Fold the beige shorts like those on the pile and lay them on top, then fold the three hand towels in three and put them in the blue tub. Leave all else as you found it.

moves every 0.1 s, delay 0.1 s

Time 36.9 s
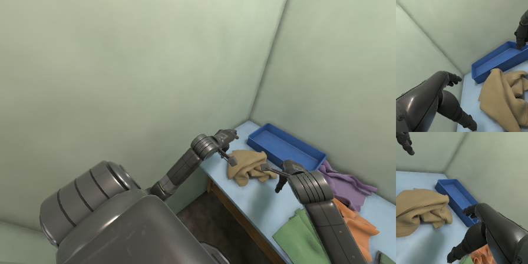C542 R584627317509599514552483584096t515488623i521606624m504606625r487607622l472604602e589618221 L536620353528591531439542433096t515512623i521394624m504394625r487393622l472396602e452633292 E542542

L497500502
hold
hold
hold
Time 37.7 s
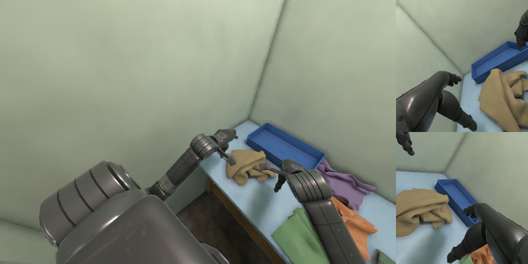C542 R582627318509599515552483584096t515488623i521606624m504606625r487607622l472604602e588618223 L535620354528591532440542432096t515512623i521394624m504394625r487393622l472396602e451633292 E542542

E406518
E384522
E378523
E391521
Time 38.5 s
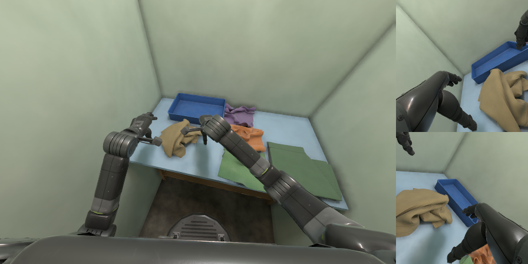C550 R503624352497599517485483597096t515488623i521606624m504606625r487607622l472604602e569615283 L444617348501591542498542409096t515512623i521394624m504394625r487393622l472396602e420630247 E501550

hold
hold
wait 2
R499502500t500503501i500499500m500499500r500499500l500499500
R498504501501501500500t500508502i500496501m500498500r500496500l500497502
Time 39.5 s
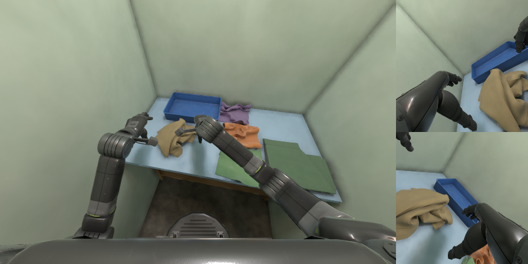C550 R499627353498598520486480597092t515495625i521602625m504603625r488602622l472601604e567616284 L441617347500591542500542409096t515512623i521394624m504394625r487393622l472396602e420630245 E500550

R495512504503503501500m500495500l500497502
R495512504503503500500t500503499i500497499r500495500l500495502
R495512505503503500500t500503500i500497500m500495500r500496500
R496512505503503500500t500505501i500496501m500499500r500495500l500496502
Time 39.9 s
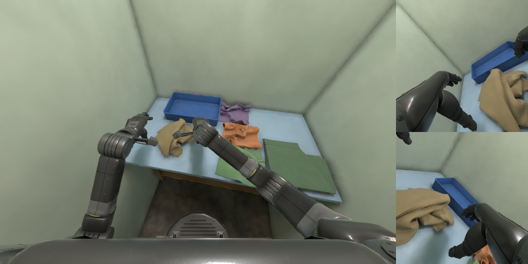C550 R497632355498597523490477597084t515498624i521596625m504598625r488597622l472596606e565618282 L441617347500591542500542409096t515512623i521394624m504394625r487393622l472396602e420630245 E500550

R496512505503503501500t500515501i500490501m500495500r500496500
R496512504502503501500t500505500i500495500r500496500l501496502
R496512504502503500500t500501499m500495500r500496500
R496512504503503500500t500499499i500498499m500495500r500495500l500496501
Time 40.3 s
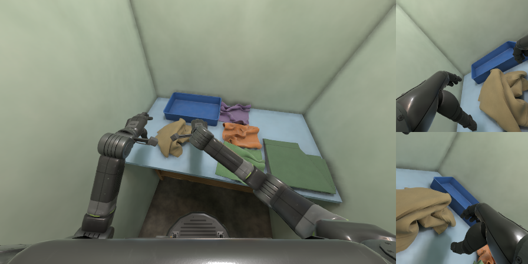C550 R495637358498597526494474596068t515508625i521588626m504593625r488592622l472593608e562619280 L441617347500591542500542409096t515512623i521394624m504394625r487393622l472396602e420630245 E500550

R495511505503503500500m500495500r500496500l500496501
R495512505503503500500t500505500i500495500m500495500r500495500l500495501
R496512505502503500500m500495500r500496500
R496512504502503500500t500505500i500495500m500495500r500495500l500495500
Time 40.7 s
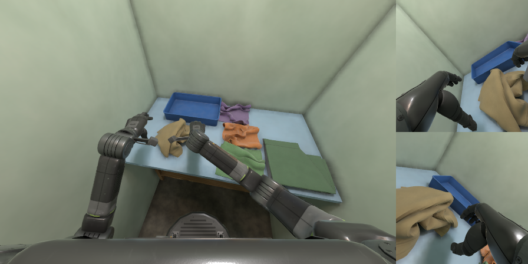C550 R493642360500596530498470596063t515508624i521585625m504587625r488586622l473587609e559620279 L441617347500591542500542409096t515512623i521394624m504394625r487393622l472396602e420630245 E500550

R496511504503503501500t500504500m500495500r500496500
R496512504503503500500t500504500m500499500r500495500l500495500
R496512505503503500500t500514499i500493500m500496500r500496500l500497500
R495511505503503500500t500503500i500495500m500496500r500496500l500496500e492499501
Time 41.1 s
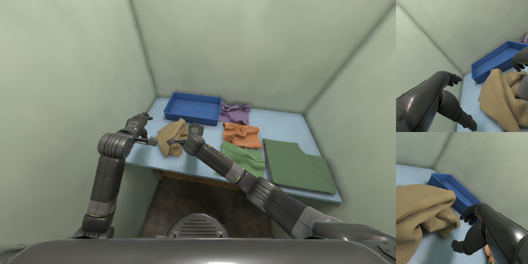C550 R491647362501595533502467595054t515513624i521581625m504583625r488581622l473582609e556621278 L441617347500591542500542409096t515512623i521394624m504394625r487393622l472396602e420630245 E500550

R496512505503503500500t500504500i500495500m500495500r500496500l500497500
R496511505502503500500t500501500i500496500m500495500r500495500l500496500
R496511504502503500500m500495500l500497500
R497509503502503500500t500503500i500497500m500495500r500497500l500497500
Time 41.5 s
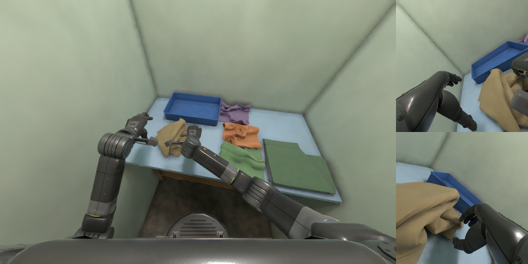C550 R489652364502594535506465593042t515519624i521574625m504577625r488575622l473578609e553621278 L441617347500591542500542409096t515512623i521394624m504394625r487393622l472396602e420630245 E500550

R498507502502502500500t500504500i500498500m500499500l500498500
R499504502t501511498i500494499m500498499
R500502501t500501500i500499500m500499500r500498500l500498500
Rt500497500i500501500r500499500l500499500
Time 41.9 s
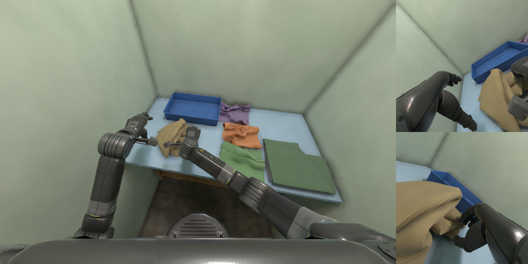C550 R488655365503593537508463592031t516526623i521570625m504574625r488573622l472575609e550621278 L441617347500591542500542409096t515512623i521394624m504394625r487393622l472396602e420630245 E500550

Rt499494501
Rl500501500
hold
R501500499
R501503500
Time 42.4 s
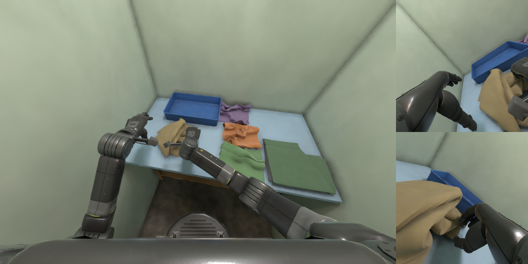C550 R488655365503593537508463592036t515521624i521572625m504573625r488572622l472575609e550621278 L441617347500591542500542409096t515512623i521394624m504394625r487393622l472396602e420630245 E500550

R501505500
R501506500
R501505499
R501506499500501500500
